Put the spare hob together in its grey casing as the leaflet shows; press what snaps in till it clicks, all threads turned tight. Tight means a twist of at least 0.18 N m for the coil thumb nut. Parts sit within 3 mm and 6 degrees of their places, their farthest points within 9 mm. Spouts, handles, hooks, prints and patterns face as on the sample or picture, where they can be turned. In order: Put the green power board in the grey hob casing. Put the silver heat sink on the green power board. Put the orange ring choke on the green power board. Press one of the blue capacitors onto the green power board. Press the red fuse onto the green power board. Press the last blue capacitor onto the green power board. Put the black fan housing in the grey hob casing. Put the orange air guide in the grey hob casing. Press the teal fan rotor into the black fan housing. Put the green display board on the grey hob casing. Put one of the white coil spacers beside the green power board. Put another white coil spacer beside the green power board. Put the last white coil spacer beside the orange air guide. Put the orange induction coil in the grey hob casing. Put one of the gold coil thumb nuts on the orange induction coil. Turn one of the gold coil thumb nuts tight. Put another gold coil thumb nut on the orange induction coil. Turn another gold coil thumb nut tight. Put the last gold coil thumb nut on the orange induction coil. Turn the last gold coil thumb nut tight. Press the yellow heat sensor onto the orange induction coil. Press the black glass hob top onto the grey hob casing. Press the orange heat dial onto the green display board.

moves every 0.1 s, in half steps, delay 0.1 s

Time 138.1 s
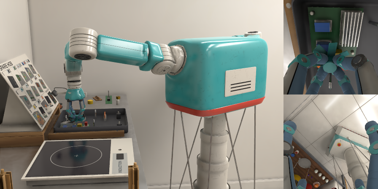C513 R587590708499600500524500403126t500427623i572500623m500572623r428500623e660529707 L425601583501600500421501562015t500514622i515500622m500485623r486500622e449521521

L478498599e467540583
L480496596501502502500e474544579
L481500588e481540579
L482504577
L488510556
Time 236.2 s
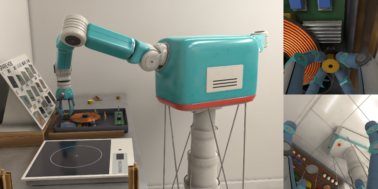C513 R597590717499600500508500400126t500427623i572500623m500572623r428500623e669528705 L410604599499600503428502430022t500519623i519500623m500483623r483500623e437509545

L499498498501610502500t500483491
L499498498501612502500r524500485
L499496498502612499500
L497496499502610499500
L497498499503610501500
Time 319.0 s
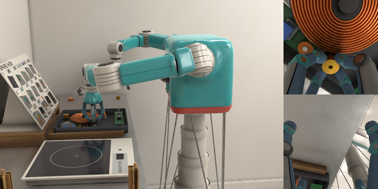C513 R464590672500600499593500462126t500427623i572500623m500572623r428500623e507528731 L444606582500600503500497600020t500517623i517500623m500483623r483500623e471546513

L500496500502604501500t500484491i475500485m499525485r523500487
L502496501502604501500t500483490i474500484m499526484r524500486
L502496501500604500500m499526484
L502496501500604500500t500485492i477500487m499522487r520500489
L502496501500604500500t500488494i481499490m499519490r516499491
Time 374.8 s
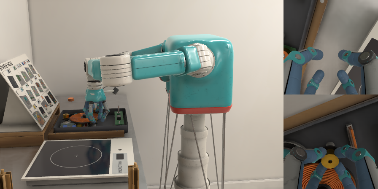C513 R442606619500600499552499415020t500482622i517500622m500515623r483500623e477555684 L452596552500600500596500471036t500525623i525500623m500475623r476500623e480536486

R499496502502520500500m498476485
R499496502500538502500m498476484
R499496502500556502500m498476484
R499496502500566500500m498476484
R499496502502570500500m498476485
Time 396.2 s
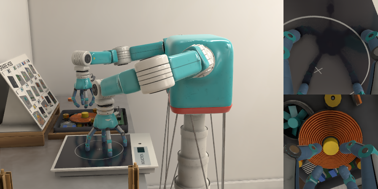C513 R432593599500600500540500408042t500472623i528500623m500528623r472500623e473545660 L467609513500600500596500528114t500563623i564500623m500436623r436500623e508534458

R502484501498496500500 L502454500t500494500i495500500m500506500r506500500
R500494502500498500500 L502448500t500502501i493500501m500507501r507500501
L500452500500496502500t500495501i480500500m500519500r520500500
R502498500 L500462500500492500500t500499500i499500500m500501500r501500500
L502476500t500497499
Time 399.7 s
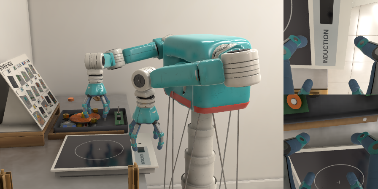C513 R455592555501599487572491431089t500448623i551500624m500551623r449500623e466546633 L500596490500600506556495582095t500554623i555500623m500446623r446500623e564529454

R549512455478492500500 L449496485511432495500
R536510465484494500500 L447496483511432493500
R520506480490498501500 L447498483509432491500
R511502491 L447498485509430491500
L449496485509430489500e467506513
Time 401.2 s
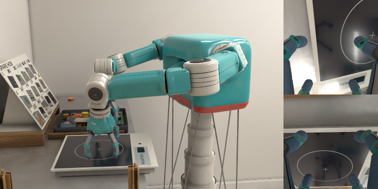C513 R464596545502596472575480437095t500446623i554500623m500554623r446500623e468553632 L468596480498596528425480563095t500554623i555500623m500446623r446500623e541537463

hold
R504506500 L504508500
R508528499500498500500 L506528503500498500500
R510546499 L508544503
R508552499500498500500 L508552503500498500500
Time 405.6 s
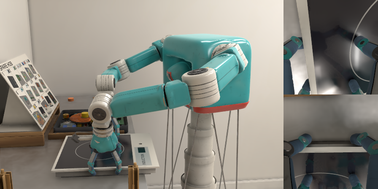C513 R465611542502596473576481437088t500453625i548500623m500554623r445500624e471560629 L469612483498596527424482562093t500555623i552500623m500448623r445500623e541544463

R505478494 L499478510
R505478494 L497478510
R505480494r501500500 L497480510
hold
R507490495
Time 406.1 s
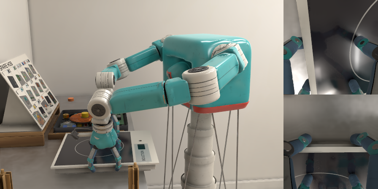C513 R465608542502596473576481437089t500453625i547500624m500554623r445500624e471558629 L469608483499596527424482562093t500555623i552500623m500448623r445500623e541543463

hold
hold
R505474494 L499474510
R505452494 L499454510
R505432494 L499434512
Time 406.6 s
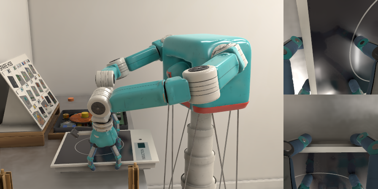C513 R465606542502596473576481437089t500453625i547500624m500554623r445500623e471558629 L469606483498596527424481562093t500555623i552500623m500448623r445500623e541542463

R506424499 L498424516
R501422510 L495422526
R498426524 L490428541
R490444545 L484446561
R486466561 L481466576
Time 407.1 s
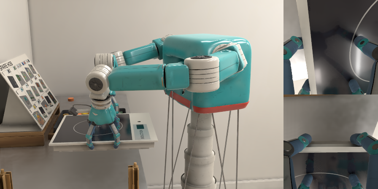C513 R463589547502596473576481437089t500453625i548500624m500554623r445500623e467550632 L468589487498596527424481562094t500555623i552500623m500447623r445500623e541534463

R483482569 L478482584
R483488571e483514567 L478488586500500502500
R483492573 L479490588e459496528
R483492571498496500500 L480492586e457494532
R483490573 L479490588
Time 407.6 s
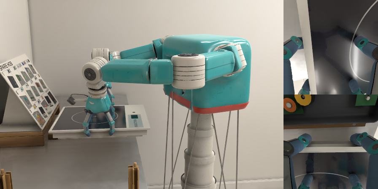C513 R458587566502596473576481437089t500453625i548500624m500554623r445500623e462551650 L462587507498596527423481561094t500555623i552500623m500447623r445500623e532534468

R483492571 L480492586
R483492571 L480492586
R483492571 L480492586
R483492571 L480492586
R483492571 L480492586
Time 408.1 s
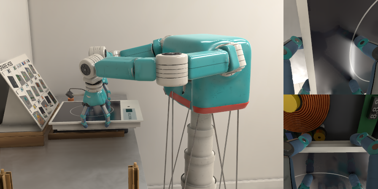C513 R451587586502596472576481438089t500453625i547500624m500554623r445500623e461552670 L456587527498596527423481561094t500555623i552500623m500447623r445500623e522534477

R481492571 L480492586
R481492572 L479492588
R483492573 L480492586
R483492571 L480492586
R483492571 L480492586
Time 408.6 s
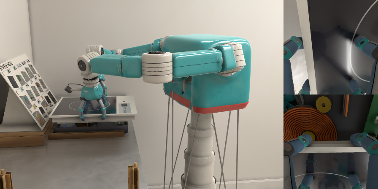C513 R445587607502596472576481438088t500453625i547500624m500554623r446500623e465551688 L450587547498596527423481561094t500555623i552500623m500447623r445500623e512534491

R483492571 L480492586
R483490569 L482490583500500502500
R484490563 L484492579
R487492549 L486492565
R493492533 L491492549
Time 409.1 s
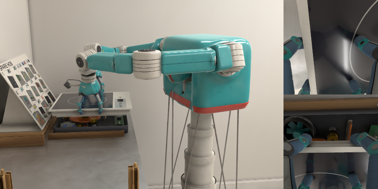C513 R440587626502596472576481438088t500453625i547500624m500554623r446500623e471549703 L445587566498596527423481561094t500555623i552500623m500447623r445500623e504534507

R498492516 L497492530
L500492516
hold
hold
R503514494500496500500 L501514510502500500500
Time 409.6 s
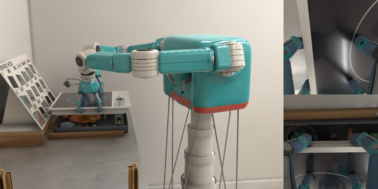C513 R439587630502596473576481438088t500453625i547500624m500554623r446500623e473548707 L443587570498596527423481561094t500555623i552500623m500447623r445500623e502534513

R500534496 L501534510
R500546496 L501546512
R500544496 L501544512500498500500
R503536494 L501534510
R503524492 L501524508
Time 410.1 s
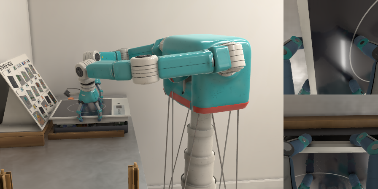C513 R438598630503596473577481439088t500453625i547500624m500554623r446500623e474552707 L443598571498596527422482560094t500555623i552500623m500447623r445500623e502540514

R505516494 L503518508
R505512494 L503512510
L503504508
R505502492500498498500
L503504508500502500500
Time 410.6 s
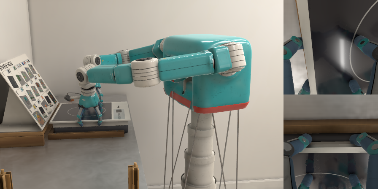C513 R437602630502596472577481439088t500453625i547500624m500555623r445500623e475555707 L443602571498596528422481560094t500555623i551500623m500447623r445500623e503543515

hold
R507504493t500506500i496500500 Li497500500m500504500
R507510493t500502500i499500500 L503510508i499500500m500501500
R507516493t500499500i501500500m500501500r499500500 L503516508t500501500i501500500m500499500r499500500
R505522494t500498500i502500500m500502500r498500500 L503522508t500502500i501500500m500498500r498500500
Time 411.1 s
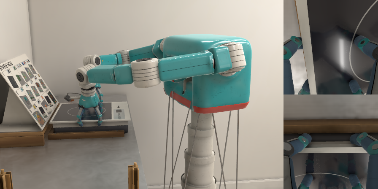C513 R437602630502596472577481439090t500452625i548500624m500555623r445500623e475555707 L443602571497596528422480560095t500555623i552500623m500447623r444500623e503543515

R505526494t500499500i502500500m500502500r498500500 L503526506i501500500m500499500
R504526496 L502526504
Rm500500501
Lr503500502
Rm500498502 Lt500498501
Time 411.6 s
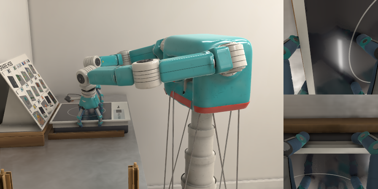C513 R437603629502595470577479440097t500449625i550500624m500560622r441500622e475556707 L443603572496595530423478559099t500558622i554500623m500445623r440500621e503544515

Rm500497502r503500502 Lr505500502
Rt500502500m500496502 Li499500500
Rm500495502 Lt500497501r506500502
R504522500m500494502r505500502 L504524502r507500502
R504524500t500502501m500493503 L504526502i499500501
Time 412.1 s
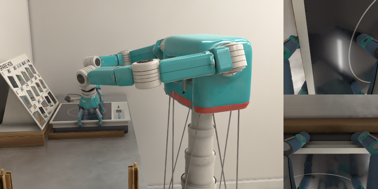C513 R438603629502595469577479440098t500449625i550500624m500561622r440500622e475556707 L443603572496595531423478559100t500559622i554500623m500445623r439500622e503544515

Rr506500503 Lt500496502r508500503
Rt500496499i505500500m500492502r507500502 Lt500495502r509500503
R504526498t500499498i495500499r508500501 Lt500494501r509500502
Rt500507499i485500499m500483501r517500501 Lt500492501i492500500m500509501r512500502
Rt500515498i474500496m500472500r528500500 Lt500486500i483500499m500518500r520500501
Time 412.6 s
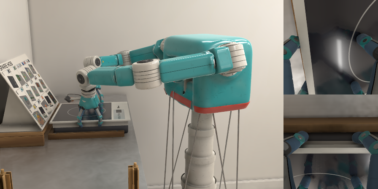C513 R438603629502595469577479440100t500448624i549500623m500561623r440500623e475556707 L443603572496595531423477559100t500559623i554500623m500445623r440500622e503544514

Rt500515499m500471500r529500500 Lt500480500i475500498m500526498r530500500
R504524500t500506499i489500499m500481501r519500501 L502526502t500483500i482500499m500518499r525500501
R504516500t500502500i494500500m500486501r514500501 L502518502t500487501i490500500m500511500r519500501
R504508500t500499500i497500500m500489501r511500501 L502510504t500491501i495500501m500506501r515500502
R504498498t500499500i499500500m500492501r509500501 L502500504t500493501i498500501m500503501r512500502
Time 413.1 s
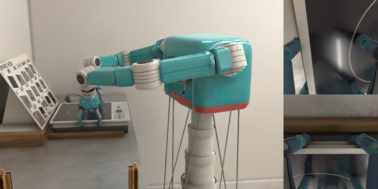C513 R438603629502595468577478440096t500450623i545500623m500560622r440500622e476556707 L443603571496595532423477559092t500557623i548500623m500452623r441500622e503545514

R504490500t500499500i500500501m500495501r507500501 L504492502t500495500i499500500m500502500r509500501
R504490504t500499500i500499500m500497501r505500501 L504492498t500496501i499500500m500502500r507500501
R503490510t500499500i500499500m500500501r503499501 L503492492t500497501i499500500m500502500r505500501
R502490516t500499500m500499501r500500501 L503492486i500500499m500501500r503500501
R500490518t500497500i508500500m500498500r502500500 L504492484t500499500i501500500
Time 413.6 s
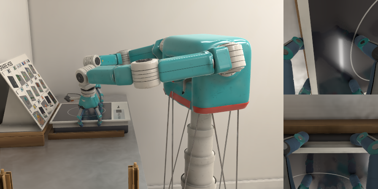C513 R438602631503596472577480440096t500448623i547500624m500557623r444500623e475555707 L443602570497596529423480560091t500555624i550500624m500450624r446500623e503543514

R499488514r502500500 L503488486t500499500i502500500m500498500r502500500
R501482510 L503480490t500501500i504500500m500495500r499500500
R501474506 L503470494
R502468502 L502462500
R502460496i500500499 L501458506494502499500
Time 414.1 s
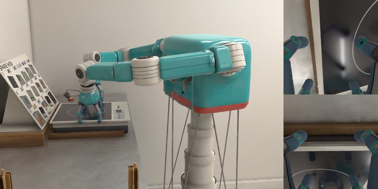C513 R437597633503596473577480439096t500445623i555500624m500555623r445500623e475552709 L443597568498596528423481560095t500555624i553500623m500446624r446500624e503540511

R503456490502498500500 L501458512488502501500i501500500
R503468488510492503500 L500470516478506500500
R503482488520486506500 L500482518470508499500
R501492488526484505500 L498492516468508499500
R501492486528484505500 L499496514472508499500
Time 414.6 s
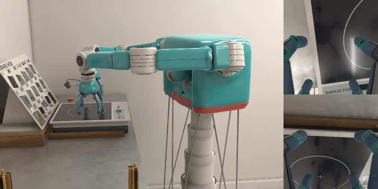C513 R438590631502598482582488443096t500445623i555500623m500555623r445500623e472548705 L443590571499599510425493566096t500555624i554500623m500445624r445500624e501533520

R503494486524484504500 L501496508484504498500
R503496490520488504500
R502498496512494501500 L502498498498500500500
hold
hold
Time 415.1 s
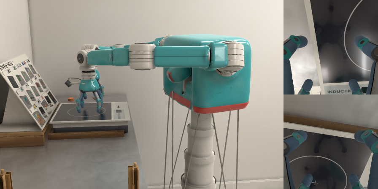C513 R438590629500600500587500451096t500445623i555500623m500555623r445500623e466546696 L443590571500600499427501569096t500555624i554500623m500445624r445500624e500531529

hold
hold
B500500504
B499500512
B497500522
R504496498 B496501531
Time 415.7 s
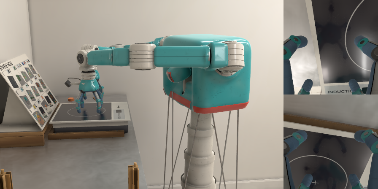C513 R437590628500600500588500452096t500445623i555500623m500555623r445500623e465546695 L443590570500600499426501568096t500555624i554500623m500445624r445500624e501531528

B495502538
R500498498 B494503547
L500498498 B494504554
B493506562
L500498498 B492507569
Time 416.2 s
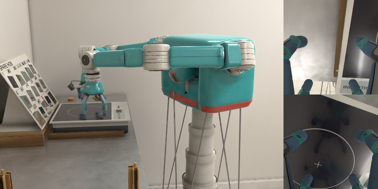C513 R437589611500600500594500465096t500445623i555500623m500555623r445500623e455546681 L451590556500600499418501557096t500555624i554500623m500445624r445500624e514531522

R500498500 L502498501 B491509577
R501498498500498500500 L503498499 B491511583
R501498498 B492513591
L501498498 B493515598
B493517600
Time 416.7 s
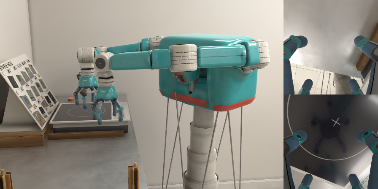C513 R441589585500600500599500488096t500445623i555500623m500555623r445500623e442546657 L468589534500600499407501536096t500555624i554500623m500445624r445500624e537531515

B492520598
B492523596
R500498500 B492526597
L503498497500498500500 B492528596
L501500499 B492530591
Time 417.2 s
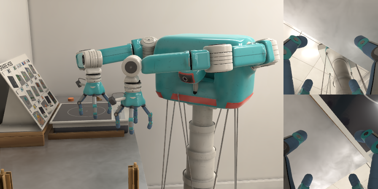C513 R454589551500600500598500519096t500445623i555500623m500555623r445500623e433546620 L495589510500600500400501506096t500555624i554500623m500445624r445500624e566531513

B493533587
B493536579
R502498499 L501498497 B493539569
B493541562
L499496503 B494544554
